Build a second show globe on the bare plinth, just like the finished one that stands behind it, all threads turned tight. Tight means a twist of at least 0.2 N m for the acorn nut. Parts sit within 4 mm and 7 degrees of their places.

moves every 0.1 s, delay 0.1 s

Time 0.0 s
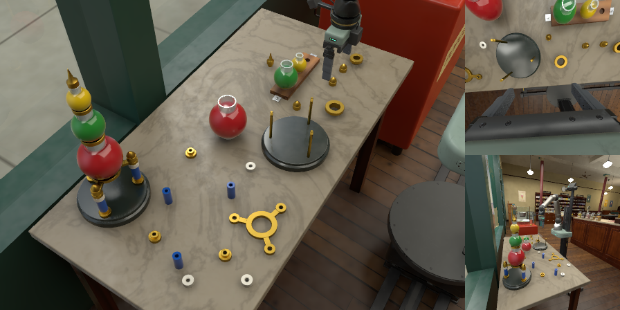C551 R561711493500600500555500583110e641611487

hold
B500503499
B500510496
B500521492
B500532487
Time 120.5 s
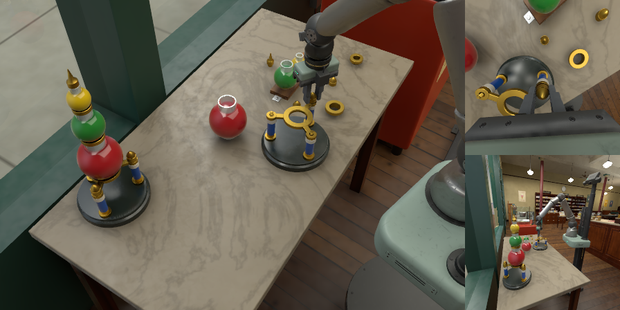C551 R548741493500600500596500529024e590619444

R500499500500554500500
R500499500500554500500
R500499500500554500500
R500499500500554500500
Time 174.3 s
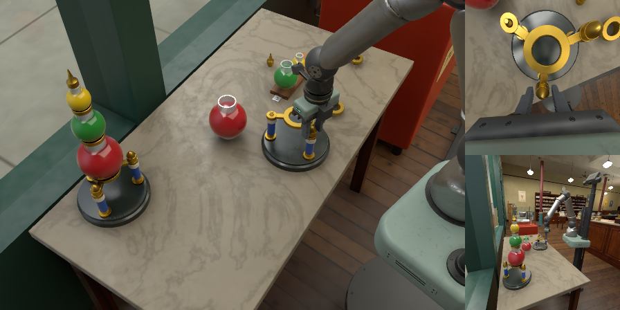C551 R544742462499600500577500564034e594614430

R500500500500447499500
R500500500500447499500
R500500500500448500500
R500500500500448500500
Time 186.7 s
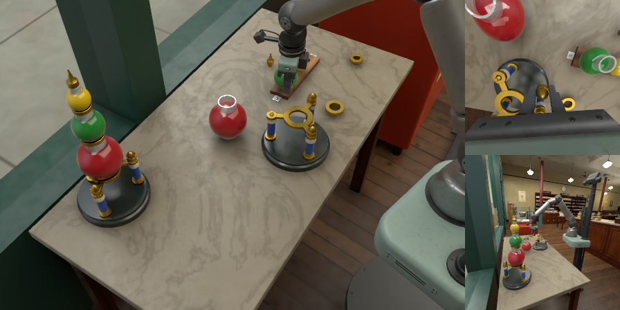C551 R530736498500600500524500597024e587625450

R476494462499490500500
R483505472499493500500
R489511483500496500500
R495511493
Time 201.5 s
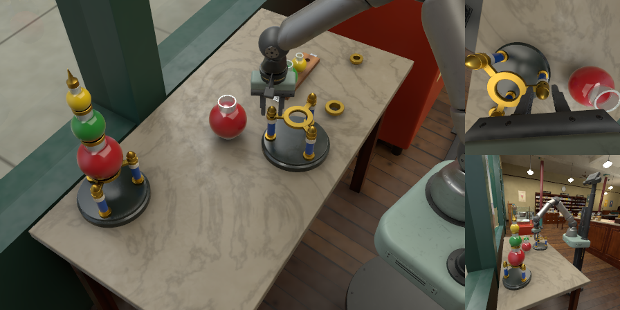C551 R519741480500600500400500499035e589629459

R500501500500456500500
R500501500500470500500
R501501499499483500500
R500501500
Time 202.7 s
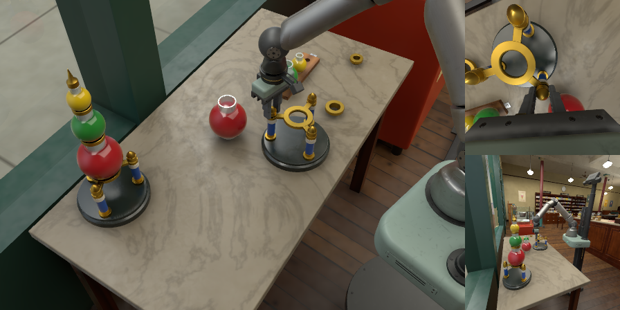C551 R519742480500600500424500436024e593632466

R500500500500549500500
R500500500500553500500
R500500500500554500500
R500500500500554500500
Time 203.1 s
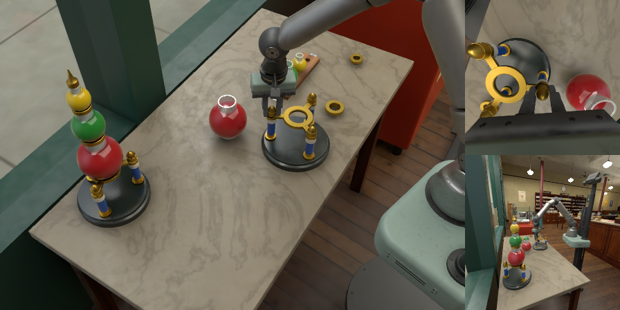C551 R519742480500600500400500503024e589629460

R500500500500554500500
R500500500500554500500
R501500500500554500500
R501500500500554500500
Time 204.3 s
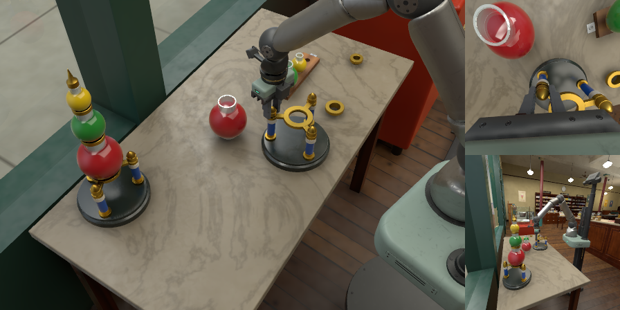C551 R519742480500600500581500558024e577625441

R501499500500554500500
R500499500500554500500
R500499500500554500500
R500499500500554500500
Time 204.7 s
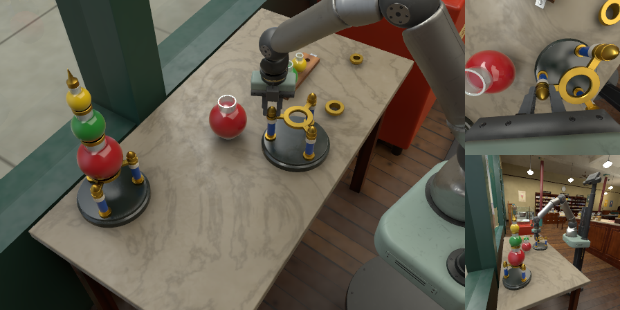C551 R519742480500600500598500479024e573626435

R500499500500554500500
R500499500500554500500
R500499500500554500500
R500499500500554500500
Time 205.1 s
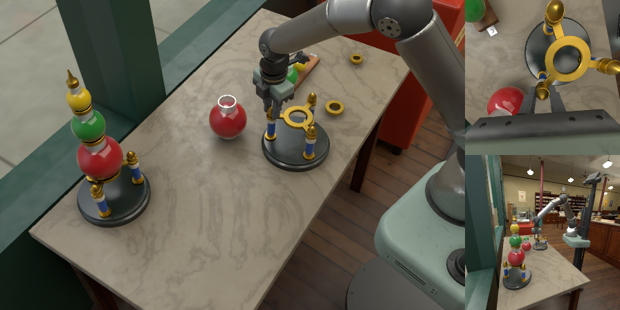C551 R519742480500600500551500414024e569627429

R500499500500554500500
R500499500500554500500
R500499500500541500500
R500499500500519500500
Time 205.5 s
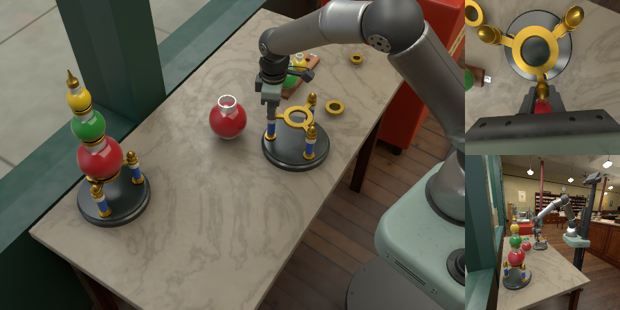C551 R519742480500600500473500404024e564629423

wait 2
R500499500500500500500
hold
R500499500500500500510
hold
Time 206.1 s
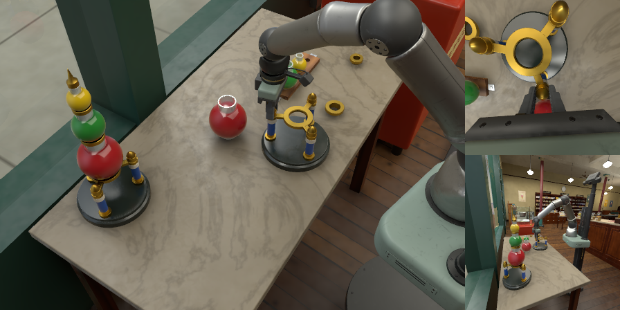C551 R519742480500600500464500407024e563630421

hold
hold
R500500500500488500500
R500500500500466500500
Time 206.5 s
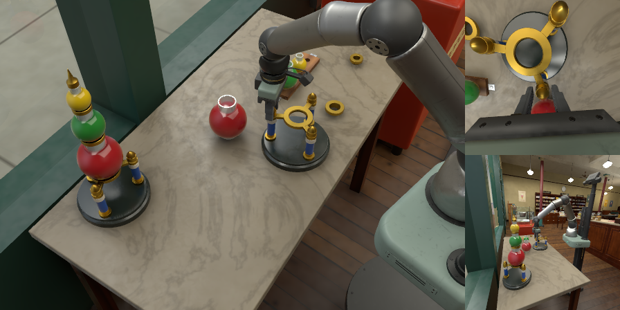C551 R519742480500600500467500406034e563630421

R500500500500452500500
R500500500500448500500
R500500500500447500500
R501500500500447500500
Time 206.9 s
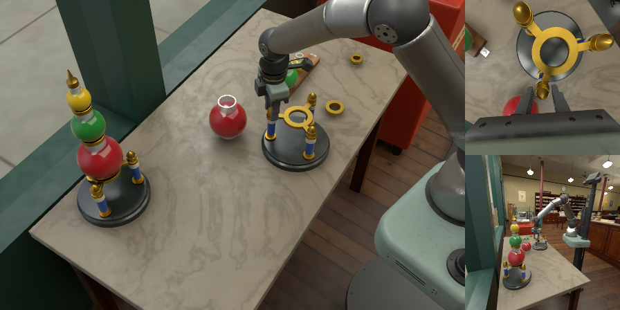C551 R519742480500600500537500407034e567628426

R500500500500448500500
R500500500500448500500
R500500500500447500500
R500500500499447500500
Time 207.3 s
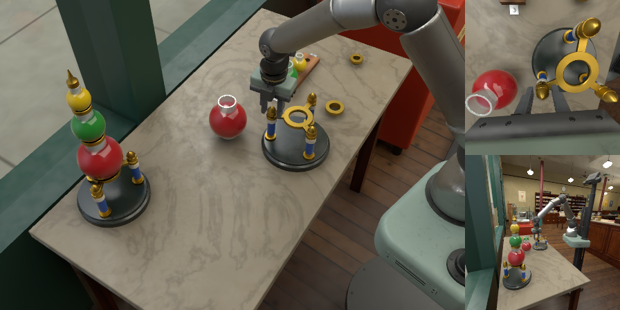C551 R519742480500600501593500462034e571626432

R500500500499448500500
R500500500500448500500
R500499500500447500500
R500500500500447500500
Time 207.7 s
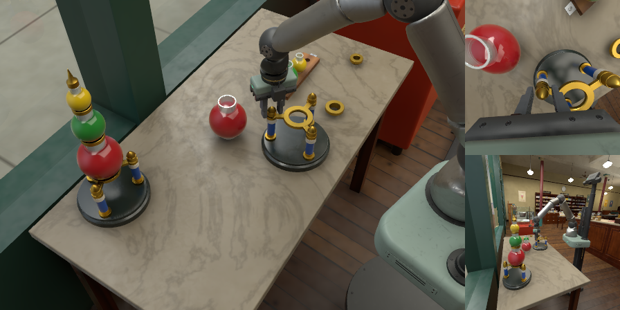C551 R519742480500600500591500541034e575625438

R500500500500448500500
R500500500500448500500
R500500500500447500500
R500500500500447500500
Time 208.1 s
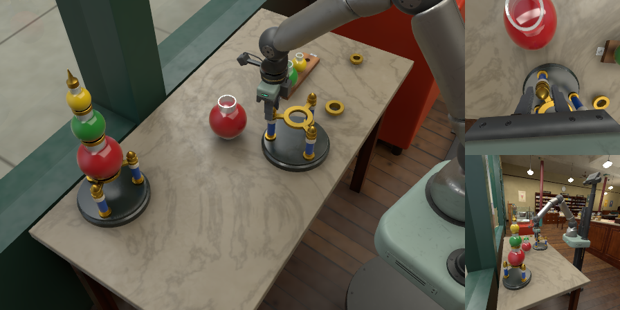C551 R519742480500600500534500594034e579625444

R500500500500448500500
R500500500500448500500
R500500500500447500500
R500500500500447500500
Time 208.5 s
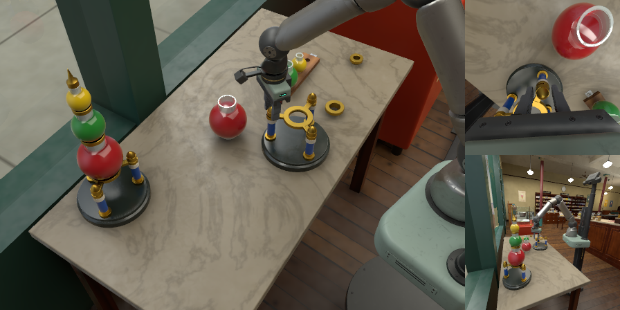C551 R519741480500600500455500589034e583626450

R500501500500448500500
R500500500500448500500
R500500500500447500500
R500500500500447500500
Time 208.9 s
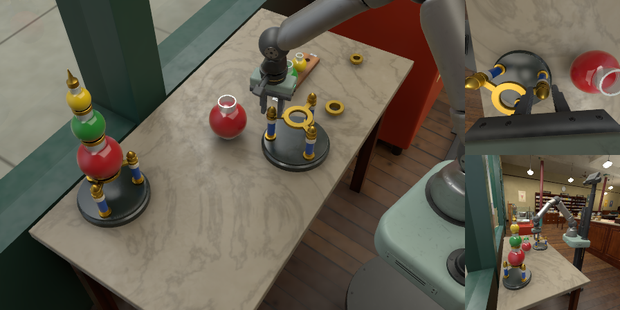C551 R519741480500600500404500529034e587628456

R500500500500448500500
R500500500500448500500
R500501500500455500500
R500501500500469500500
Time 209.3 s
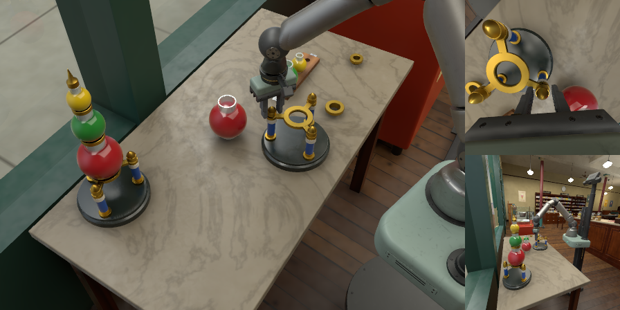C551 R519742480500600500412500452034e591631463

R500501500499483500500
R500501500
R500500500500499500500
hold
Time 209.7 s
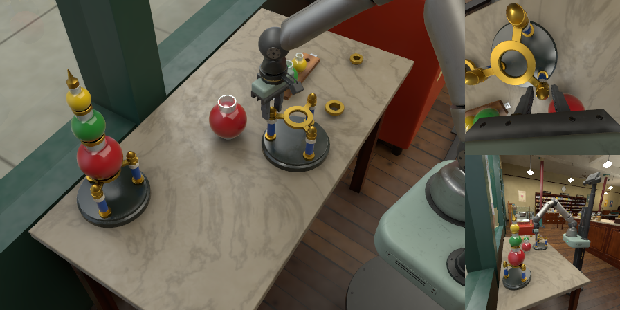C551 R519742480500600500425500434034e593632466

R500500500500500500466
hold
hold
hold
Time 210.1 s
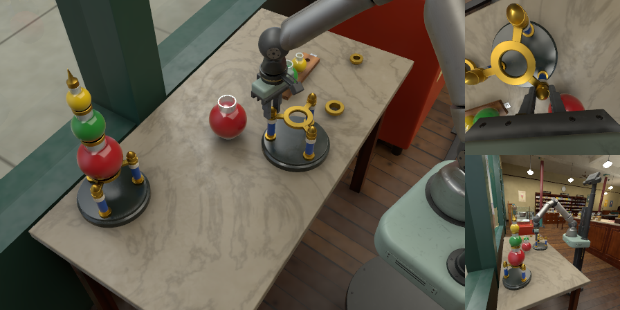C551 R519742480500600500425500434024e593632466

R500500500500513500500
R500500500500535500500
R500500500500549500500
R500500500500553500500
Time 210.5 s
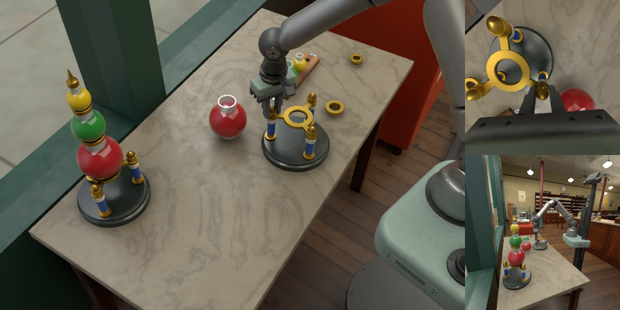C551 R519742480500600500407500463024e591631464

R500500500500554500500
R500500500500554500500
R500500500500554500500
R500500500500554500500
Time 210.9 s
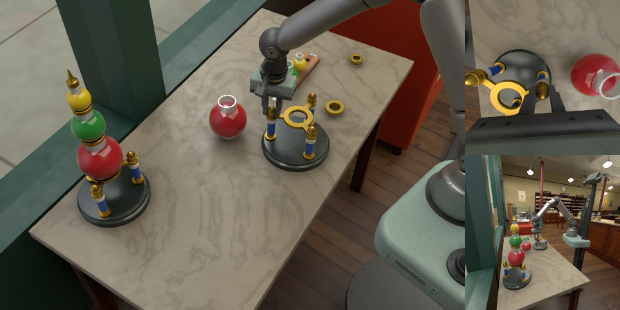C551 R519742480500600499410500543024e587628457

R500500500500554499500
R500500500500554499500
R500500500500554499500
R500500500500554499500
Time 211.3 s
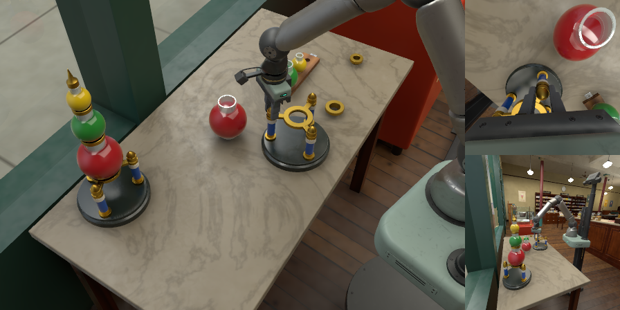C551 R519742480500600500471500596024e583626450

R500500500500554500500
R500500500500554500500
R500500500500554500500
R500500500500554500500
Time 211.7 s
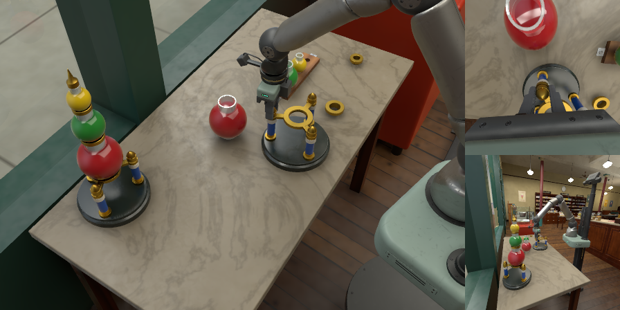C551 R519742480500600500551500586024e579626444

R500500500500554500500
R500500500500554500500
R500500500500554500500
R500500500500554500500
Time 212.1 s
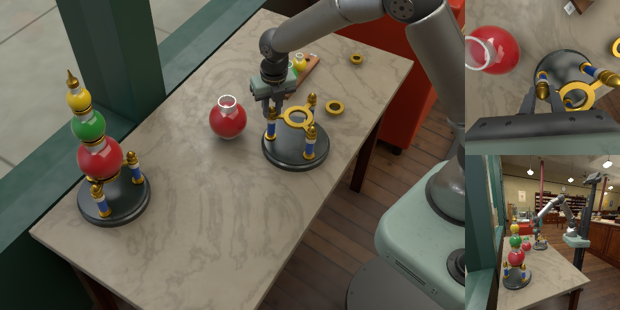C551 R519742480500600500598500520024e575626438

R500499500500553500500
R500499500500553500500
R500499500500554500500
R500499500500554500500
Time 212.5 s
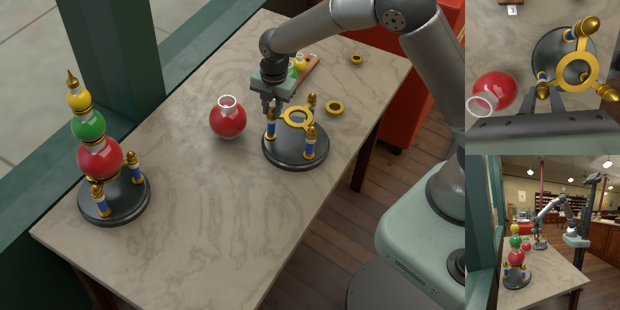C551 R519742480500600500581500442024e571626432

R500499500500554500500
R500499500500554500500
R500499500500554500500
R500499500500554500500
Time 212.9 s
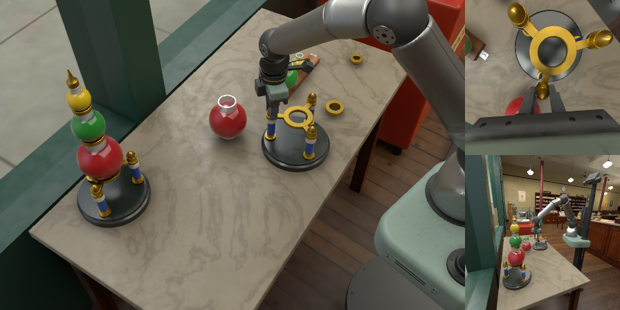C551 R519742480500600500512500401024e566628426

R500499500500542500500
R500499500500520500500
hold
hold
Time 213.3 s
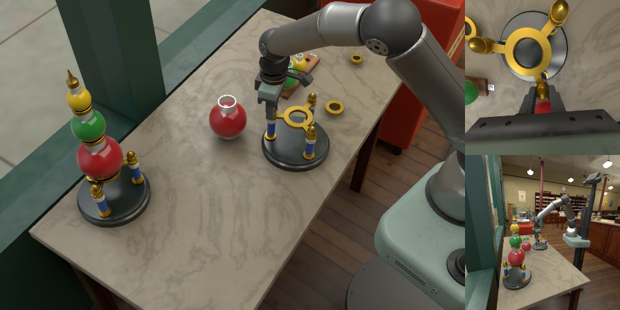C551 R519742480500600500464500407024e563630421

hold
hold
hold
R500498500
hold
hold
R500498500500500500510
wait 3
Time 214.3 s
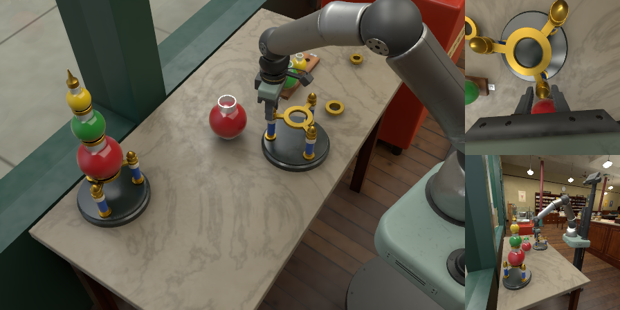C551 R519742480500600500464500407034e563630421

R501501500500488500500
R501500500500466500500
R500500500500452500500
R500500500500448500500
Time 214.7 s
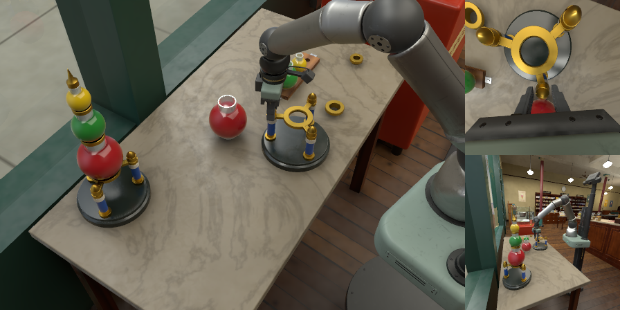C551 R519742480500600500487500401034e565629423

R500500500500447500500
R500500500500447500500
R500500500500447500500
R500500500500447500500
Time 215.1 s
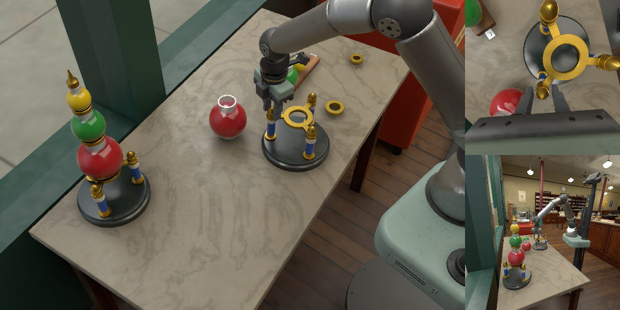C551 R519742480500600500562500422034e569627429

R500500500500448500500
R500500500500448500500
R500500500500447500500
R500500500500447500500
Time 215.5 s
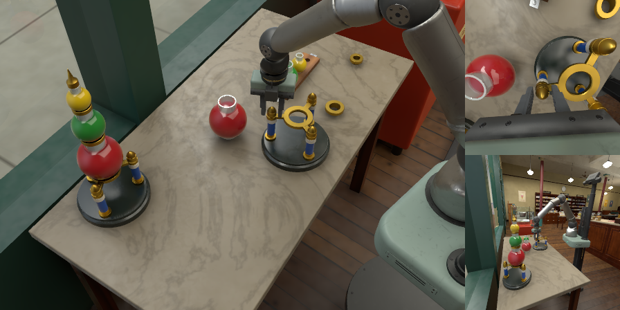C551 R519742480500600500600500491034e573626435

R500499500500448500500
R500499500500448500500
R500500500500448500500
R500501500500447500500
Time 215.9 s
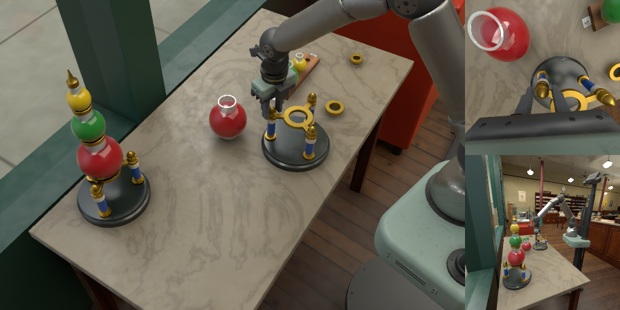C551 R519742480500600500575500566034e577625441

R500500500500447500500
R500500500500448500500
R500500500500448500500
R500500500500447500500
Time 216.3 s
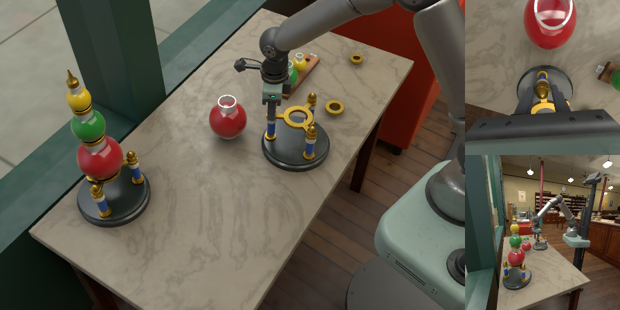C551 R519742480499600500504500600034e581626447

R500500500500447500500
R500500500500448500500
R500500500500448500500
R500500500500447500500
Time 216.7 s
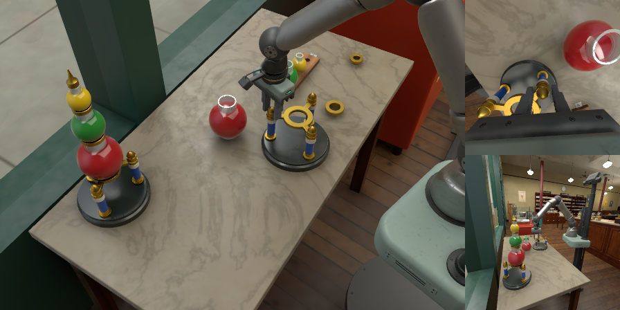C551 R519742480500600500431500572034e585627453

R500501500500447500500
R500501500500448500500
R500500500500448500500
R500500500500447500500
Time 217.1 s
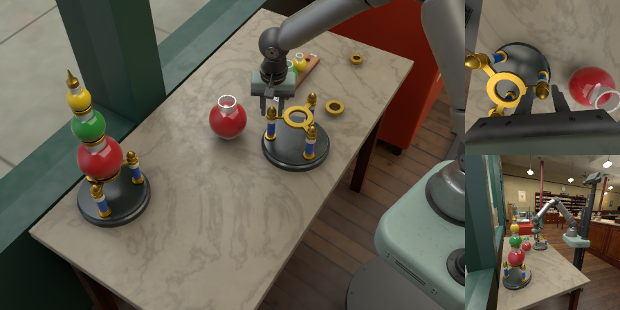C551 R519742480500600500400500499034e589629460

R500500500500455500500
R500500500500470500500
R500501500500483500500
R500501500
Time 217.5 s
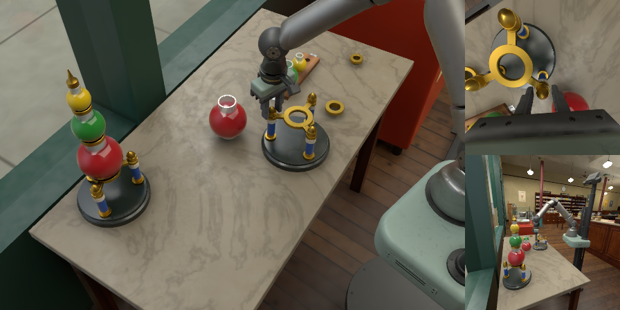C551 R519742480501600500421501439034e592632465

hold
hold
R500500500500500500466
hold
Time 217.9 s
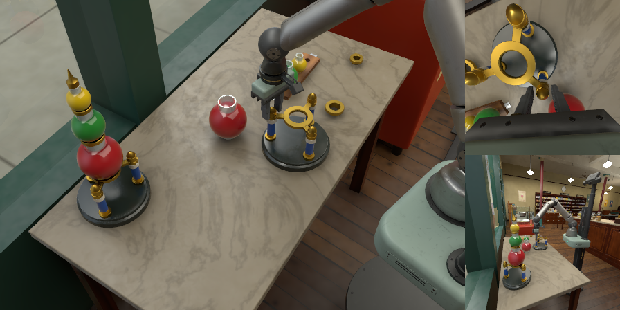C551 R519742480500600500425501434034e592632466

hold
hold
R500500500500512500500
R500500500500534500500
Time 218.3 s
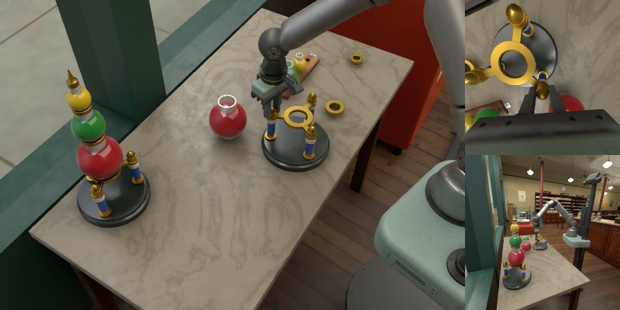C551 R519742480500600500423500436024e592632466

R500500500500548500500
R500500500500552500500
R500500500500553500500
R500500500500553500500
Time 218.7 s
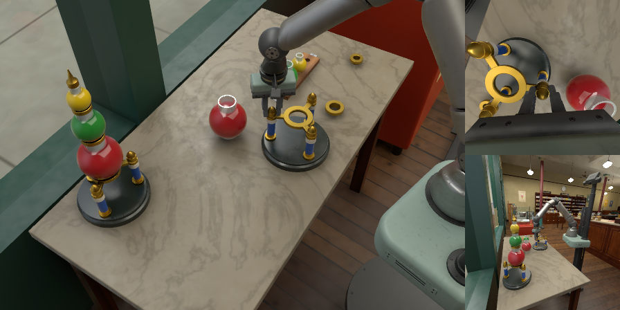C551 R519742480500600500400500502024e589630460

R500500500500553500500
R500500500500553500500
R500500500500552500500
R500500500500553500500
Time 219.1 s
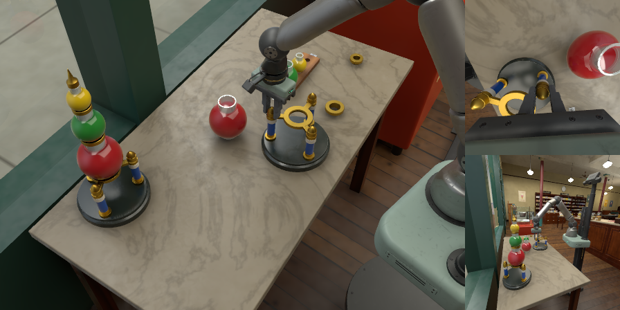C551 R519742480500600499433500574024e585627454

R500500500500553500500
R500500500500553499500
R500500500500552499500
R500499500500552500500
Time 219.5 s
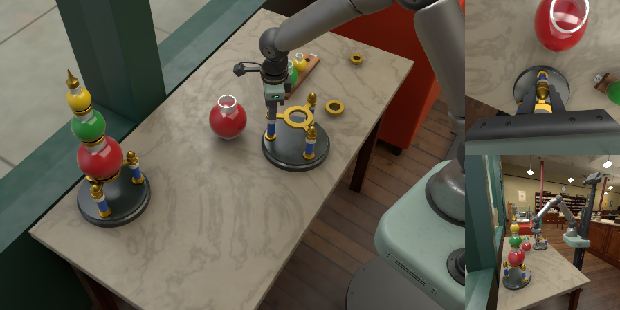C551 R519742480500600500507500600024e581626448

R500499500500553500500
R500499500500553500500
R500499500500553500500
R500499500500553500500
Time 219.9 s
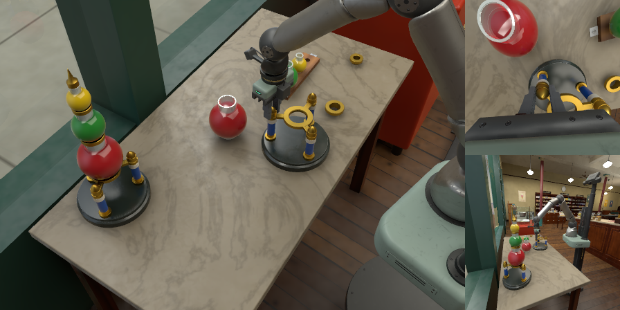C551 R519742480500600500577500564024e577625442

R500499500500553500500
R500499500500553500500
R500499500500552500500
R500499500500552500500
